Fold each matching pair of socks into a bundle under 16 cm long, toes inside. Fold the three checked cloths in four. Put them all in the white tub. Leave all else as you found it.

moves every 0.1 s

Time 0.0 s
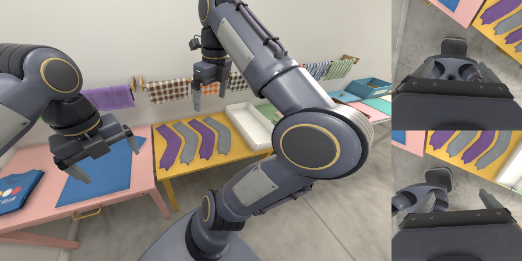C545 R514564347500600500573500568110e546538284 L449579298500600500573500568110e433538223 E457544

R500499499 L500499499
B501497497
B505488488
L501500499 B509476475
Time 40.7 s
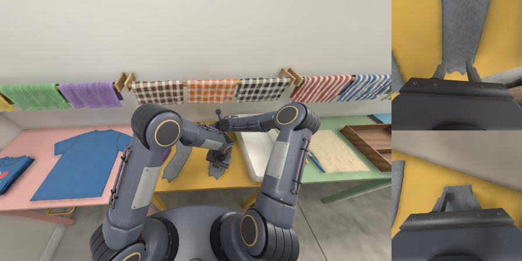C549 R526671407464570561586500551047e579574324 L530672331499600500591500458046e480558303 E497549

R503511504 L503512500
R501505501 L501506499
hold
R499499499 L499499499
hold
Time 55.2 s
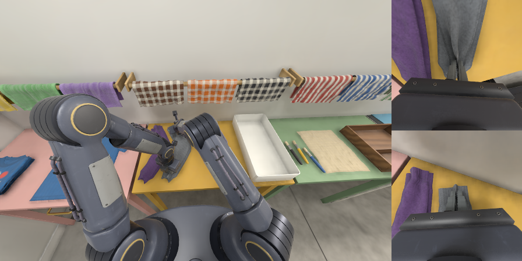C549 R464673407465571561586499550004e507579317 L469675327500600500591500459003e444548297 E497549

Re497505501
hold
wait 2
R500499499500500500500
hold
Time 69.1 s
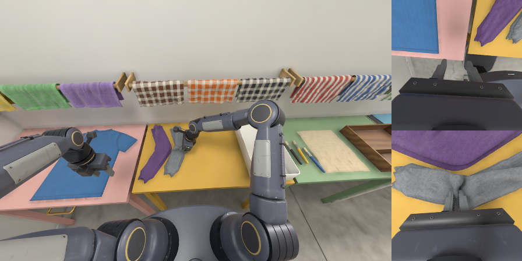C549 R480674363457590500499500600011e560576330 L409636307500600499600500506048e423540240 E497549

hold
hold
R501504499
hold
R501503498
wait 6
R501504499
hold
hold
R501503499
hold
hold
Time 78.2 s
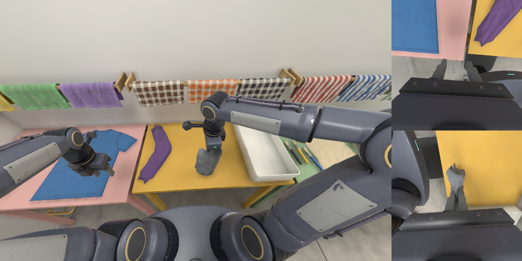C549 R517620325500600500493500600007e575540278 L409636307500600499600500506048e423540240 E497549

R500508499
R500512505
R500514508
R500512511
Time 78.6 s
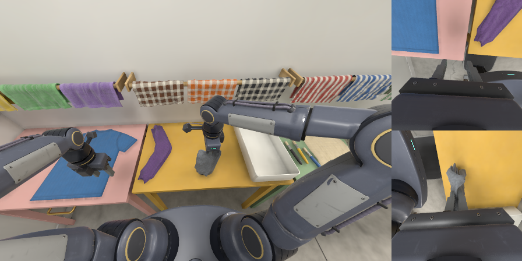C549 R517625327500600499493501600007e575540281 L409636307500600499600501506048e423540240 E497549

R500508513
R500504515
R499503516
R499504517501500500500
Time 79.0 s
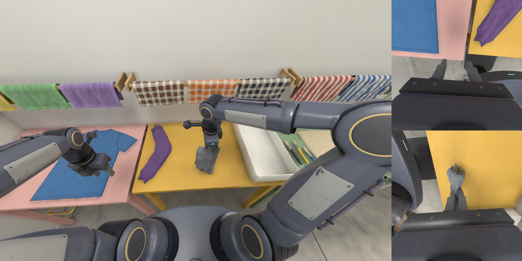C549 R516627334500600499493501600007e573542287 L409636307500600499600501506048e423540240 E497549

R500505517
R500505515
R500506513
R499508513
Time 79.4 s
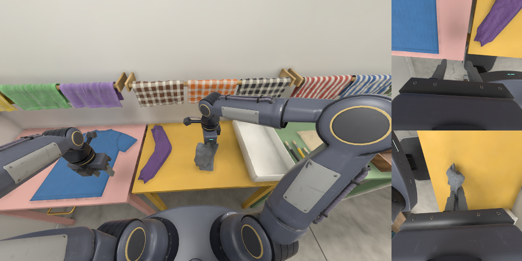C549 R516630341500600500493500600007e571544292 L409636307500600499600501506048e423540240 E497549

R500510513
R500511512
R500512512
R500512511
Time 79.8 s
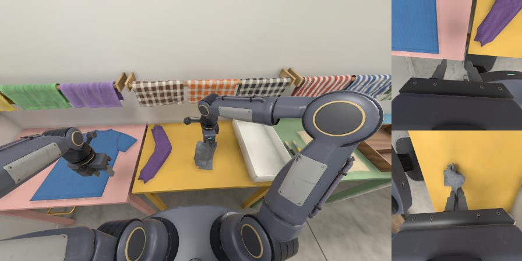C549 R516635346500600500493500600007e569546298 L409636307500600499600501506048e423540240 E497549

R499511511
R499511512
R500511512
R500511512
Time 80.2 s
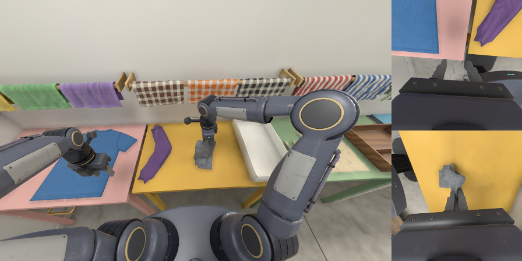C549 R515640352500600500493500600007e568549303 L409636307500600499600501506048e423540240 E497549

R500511512
R500511511
R500511511
R500511511
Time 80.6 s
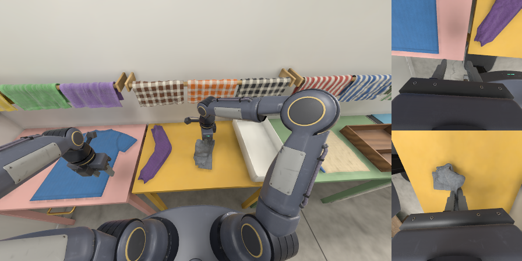C549 R515645357500600500493500600007e566552308 L409636307500600499600501506048e423540240 E497549

R500511512
R500511510
R500509508
R500506506
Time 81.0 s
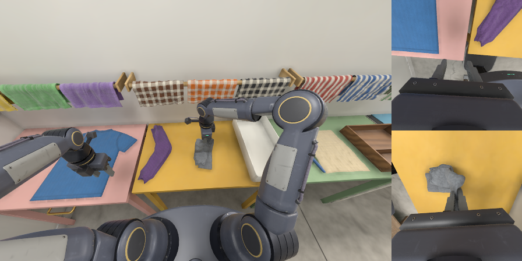C549 R515650361500600500493500600007e565555312 L409636307500600499600500506048e423540240 E497549

R500503503
R500501501
hold
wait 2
R501499497501500500500
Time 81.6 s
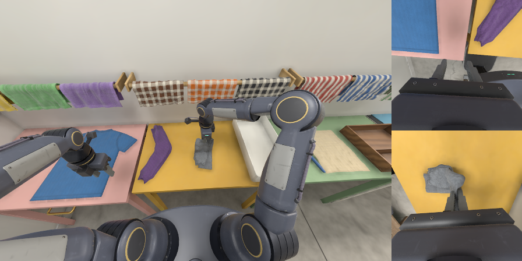C549 R514650362500600500493500600007e564556313 L409636307500600499600500506048e423540240 E497549

R501499495503500500500
R501500492505500501500
R500500490507500501500
R500499488508500501500
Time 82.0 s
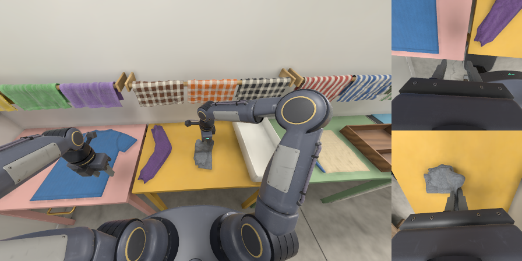C549 R515651359500600507494493600007e565553309 L409636307500600499600500506048e423540240 E497549

R500499487509500501500
R501500487510500501500
R501500487510500501500
R500499487509500500500
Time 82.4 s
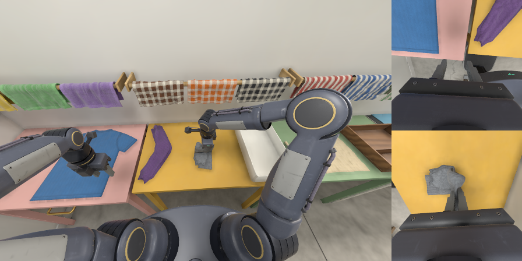C549 R515651355498598519494481598007e565548302 L409636307500600499600500506048e423540240 E497549

R500499488509500500500
R500500488510500501500
R500501488510501501500
R500501489510501500500
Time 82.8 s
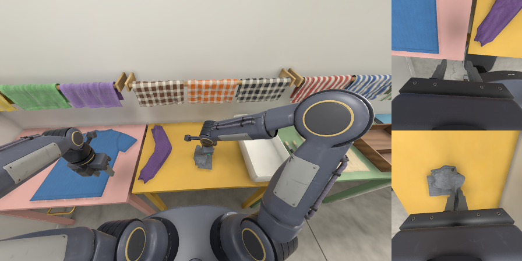C549 R514651349498594534495466594007e564544296 L409636307500600499600501506048e423540240 E497549

R500502489510500500500
R500504489511500501500e492495492
R500506489510501501500
R500507489510501500500
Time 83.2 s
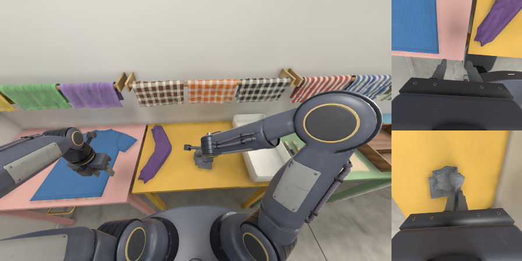C549 R514653345497588547495453588007e560542292 L409636307500600499600501506048e423540241 E497549

R500508490510501500500
R500508490511501501500
R500509490511501501500
R500508491510501500500
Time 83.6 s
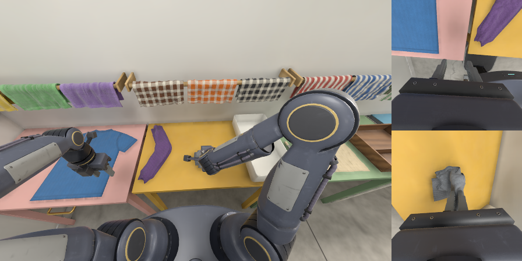C549 R514656342498581558496442581007e553542294 L409636307500600499600501506048e423540240 E497549

R499508492509500500500
R500509492508500501500
R500509493507501501500
R499510493507501501500
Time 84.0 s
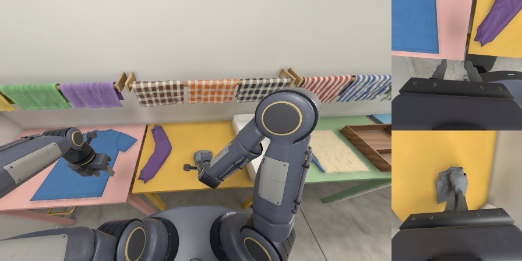C549 R514661338498573569497431573007e546546301 L409636307500600499600501506048e423540240 E497549

R499511493507501500500
R500510495507501500500
R500508495506501500500
R500506496504500501500
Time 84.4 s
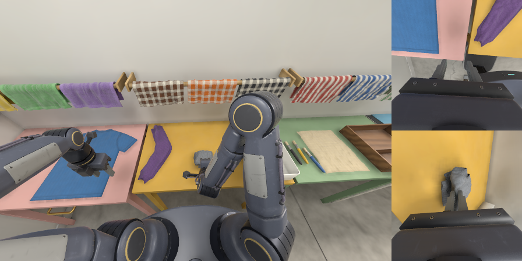C549 R513665336498566575498425566007e535553308 L409636307500600499600500506048e423540240 E497549

R501504498
R502501499501500500500
R501500499
hold
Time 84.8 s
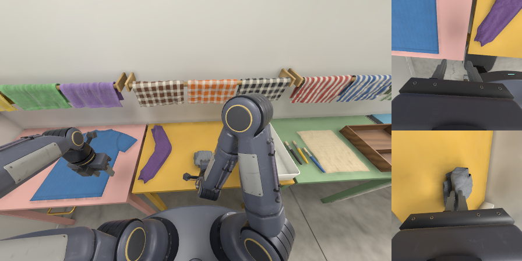C549 R513666336498565576499424565007e533555310 L409636307500600499600500506048e423540240 E497549

hold
hold
R501500498
R501501498
R500503496499500500500
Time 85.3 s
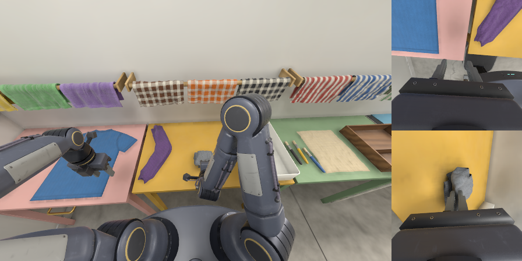C549 R513667335498565576499424565007e532555310 L409636307500600499600500506048e423540240 E497549

R500504495
R499504495499500500500
R499504495499500500500
R500503496499500500500
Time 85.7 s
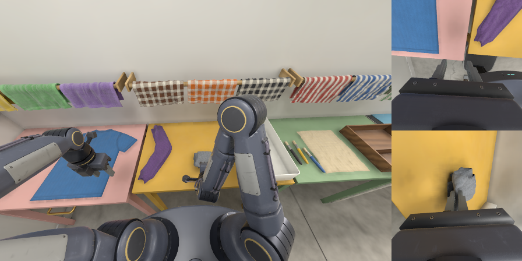C549 R513669333498566575498425566007e530556311 L409636307500600499600500506048e423540240 E497549

R501502497499500500519
hold
hold
hold
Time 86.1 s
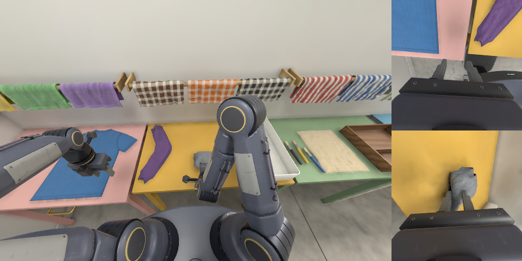C549 R513669333498567574498426567026e530557311 L409636307500600499600500506048e423540240 E497549

hold
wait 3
R501499496498500500500
R501499491496501500500
R501498486492502500500
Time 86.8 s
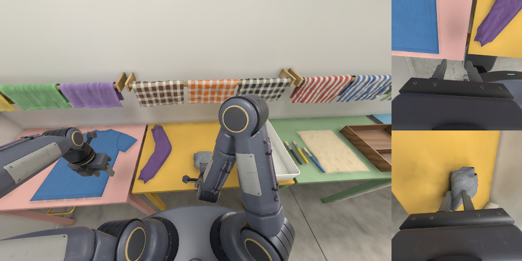C549 R513669332498568573499427568026e531555310 L409636307500600499600500506048e423540240 E497549

R502497484489503500507
R502493488488506500500
R502490493488510501514
R501486496489512501500
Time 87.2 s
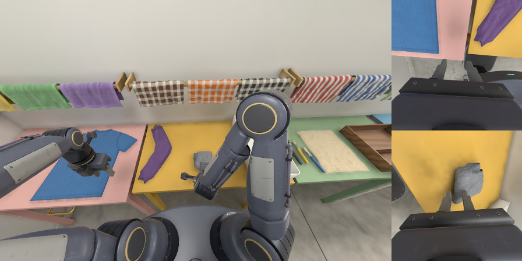C549 R513667327504580560506440580028e540548303 L409636307500600499600500506048e423540241 E497549

R501485496490512501518
R501486496490512502500
R502488497490513503506
R502491498493514504500 L501499499
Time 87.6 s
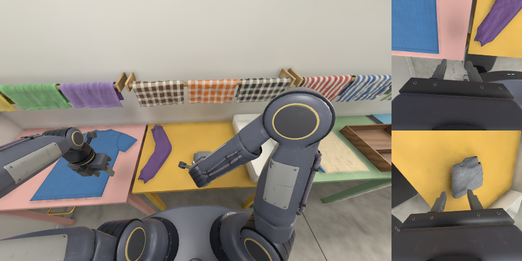C549 R514661326511588546522452585052e549543296 L409636307500600499600500506048e423540241 E497549

R501492499495515504506
R501493499496515504500
R501493500496515505506
R502494501496515505500
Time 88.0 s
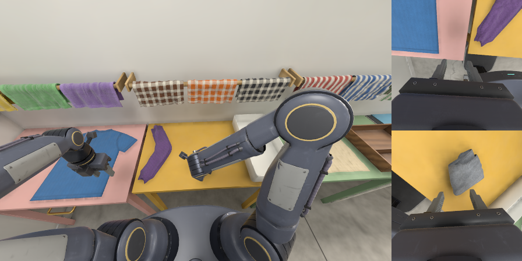C549 R514658326515592537543460581064e553543295 L409636307500600499600500506048e423540240 E497549

R502494502496515505506
R501494503496515505500
R501494503496515505506
R501495503496515505500
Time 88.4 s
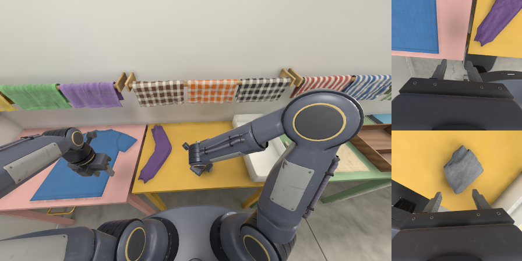C549 R514656327515594529560468573075e556543295 L409636307500600499600500506048e423540240 E497549

R501495504496515505505
R501495505496515505500
R501495506497514505506
R501496507497515505500
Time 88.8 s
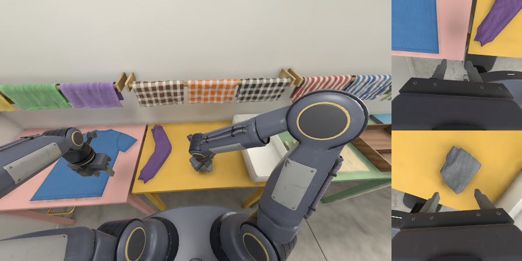C549 R514654330513597520579478557087e559543295 L409636307500600499600500506048e423540240 E497549

R501496507496515505506
R500496508496515505500
R500496508496515505506
R501497508496515505500
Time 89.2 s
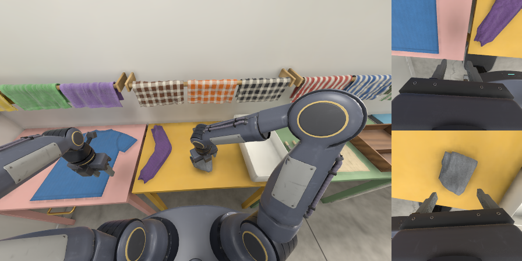C549 R514652333510599512590486542098e560544297 L409636307500600499600500506048e423540240 E497549

R501498509496515505506
R500498510496515505500
R500498511496515505504
R501498510497513504500
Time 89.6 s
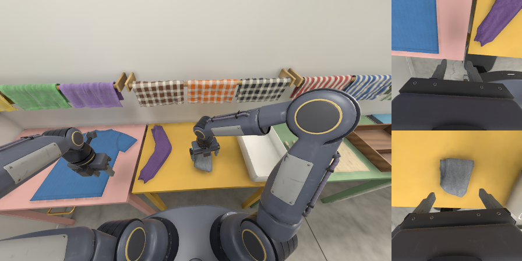C549 R514651338504600504598495519109e562545299 L409636307500600499600500506048e423540240 E497549

R501499508497511504500
R501499506498508503500
R501500503499505502500
R500499501
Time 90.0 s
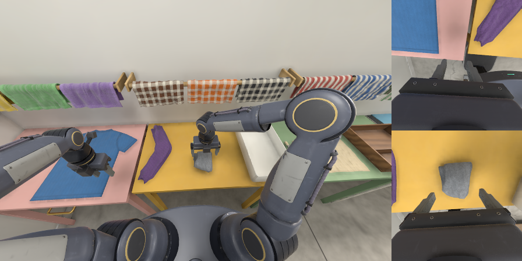C549 R514651341500600500600500507109e563546300 L409636307500600499600500506048e423540240 E497549

hold
hold
R501500499
hold
R501501498502501500500
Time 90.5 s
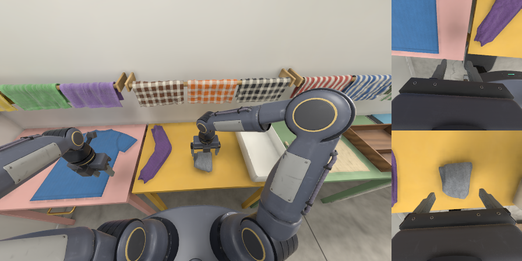C549 R514651341500600500600500506109e563546300 L409636307500600499600500506048e423540240 E497549

R500503496505501500487
R500507495509501500500
R500511496513502500474
R500514498516503500500
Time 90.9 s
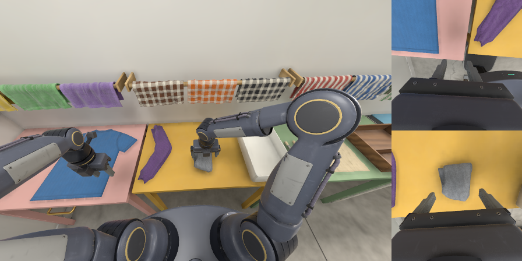C549 R514654340500599512600499504102e561544297 L409636307500600499600501506048e423540240 E497549

R499517499518503500474
R499519500517502501500
R499520501514501501500
R500519503510501501500
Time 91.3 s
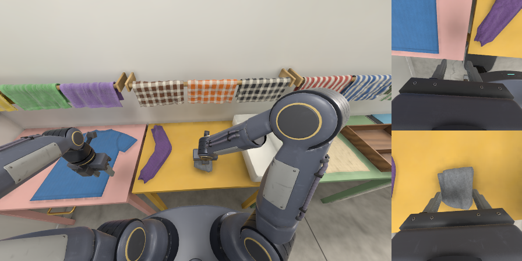C549 R513662340500594535600499501076e549542295 L409636307500600499600501506048e423540240 E497549

R501518505507500500500
R501513504505500500500
R501509502
hold
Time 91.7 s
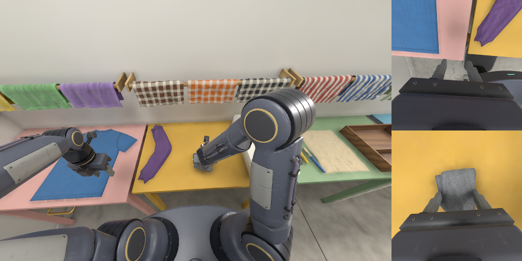C549 R513669342500591541600500501076e538544295 L409636307500600499600500506048e423540240 E497549

hold
R500499500501500500500
hold
hold
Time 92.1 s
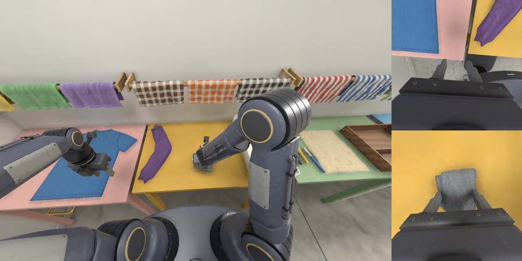C549 R513669342500591542600499501076e537544295 L409636307500600499600500506048e423540240 E497549

hold
R501500500
R501501500
R501502500
hold
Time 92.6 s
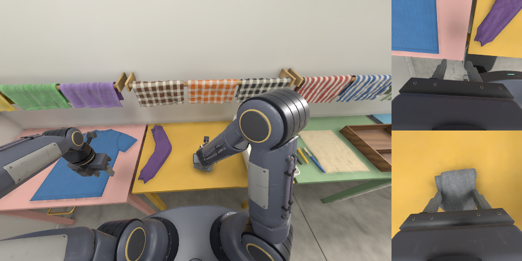C549 R513669342500591542600499501076e537545296 L409636307500600499600500506048e423540240 E497549

R501501500
R501502500
R501502500
R501501500
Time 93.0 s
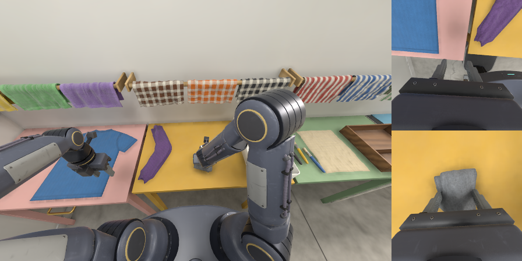C549 R513670343500591542600499501076e536545297 L409636307500600499600500506048e423540240 E497549

R501501500
R501502500
R500502500
R500501501
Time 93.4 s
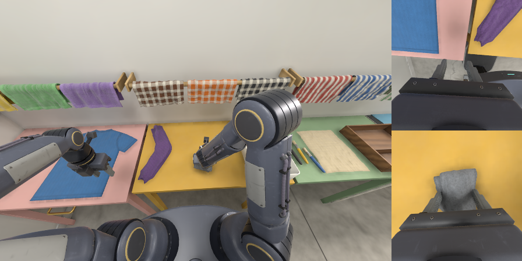C549 R513671343500591542600499501076e535546297 L409636307500600499600500506048e423540240 E497549

R501501500
R501501500500500500490
R501502500500500500490
R501502500500500500490
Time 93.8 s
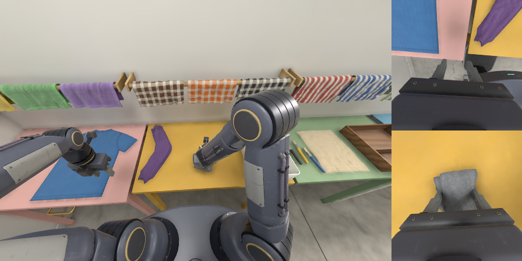C549 R513672343500591542600499501068e534546298 L409636307500600499600500506048e423540240 E497549

R501501500500500500490
R501501500500500500490
R501501500
R501501500
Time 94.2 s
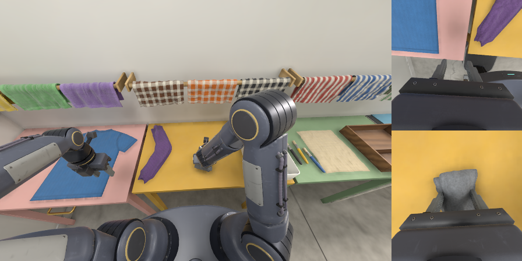C549 R513673344500591542600499501062e534547299 L409636307500600499600500506048e423540240 E497549

hold
R500501500
hold
hold
R501501500
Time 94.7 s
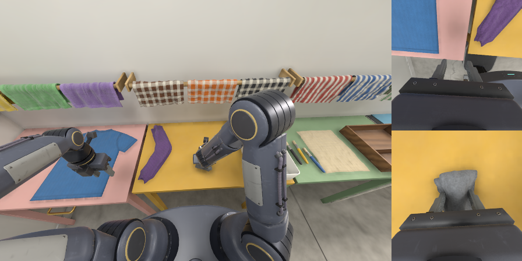C549 R513673344500591542600499501056e534547299 L409636307500600499600500506048e423540240 E497549

hold
hold
R501501500501500500490
R501501500501500500490
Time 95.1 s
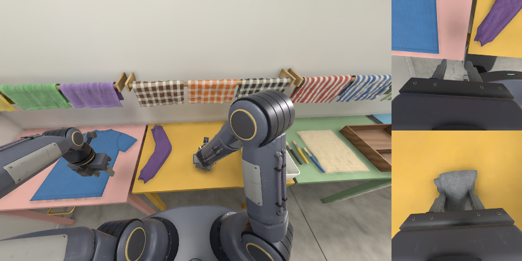C549 R513673344500591542600500501056e534547299 L409636307500600499600500506048e423540241 E497549

R501501500500500500490
hold
R501501500500500500490
hold
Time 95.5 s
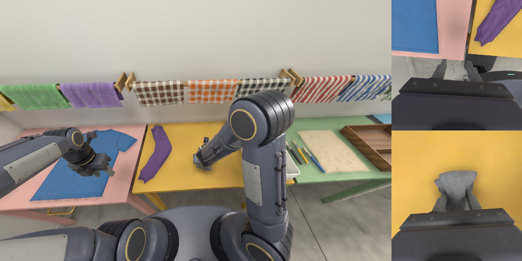C549 R513673344500591542600500501047e534547299 L409636307500600499600500506048e423540241 E497549

hold
hold
hold
R500501499500500500497
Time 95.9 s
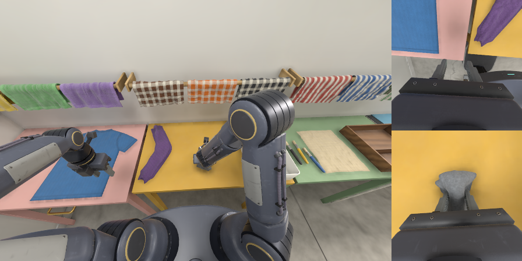C549 R513673344500591542600500501036e534547299 L409636307500600499600500506048e423540240 E497549

hold
R500502499
R501499499
R501499499
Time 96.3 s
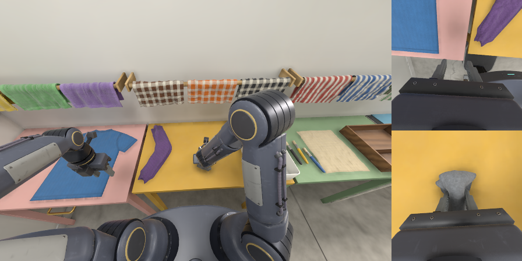C549 R513673344500591542600500501036e534547299 L409636307500600499600500506048e423540240 E497549

hold
hold
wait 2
R500500500500500500496
hold
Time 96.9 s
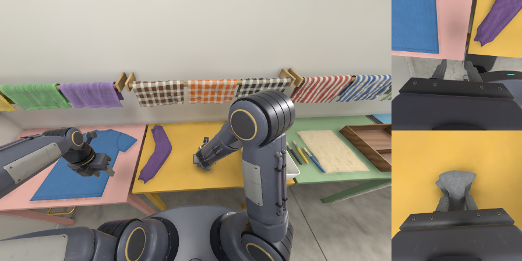C549 R513673344500591542600499501036e534547299 L409636307500600499600500506048e423540240 E497549

hold
R501500499500500500496
hold
R501500499500500500496
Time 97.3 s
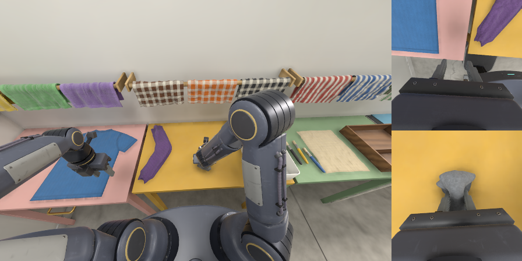C549 R513673344500591542600499501028e534547299 L409636307500600499600500506048e423540240 E497549

hold
R500500499500500501496
hold
R500500499500500500496
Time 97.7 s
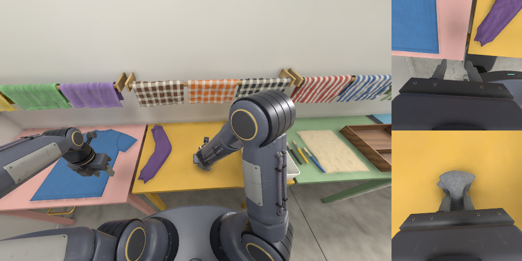C549 R513673344500591542600500501025e534547299 L409636307500600499600500506048e423540240 E497549

hold
hold
hold
R501501499500500500496
hold
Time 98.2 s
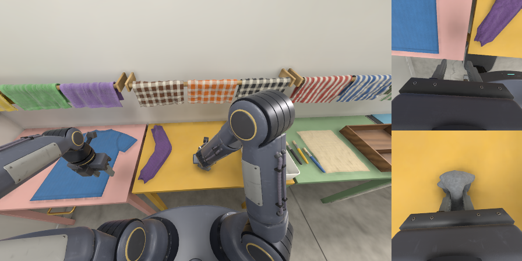C549 R513673344500591542600499501025e533547299 L409636307500600499600500506048e423540240 E497549

R501500499500500501506
hold
R501500500500500500500
hold
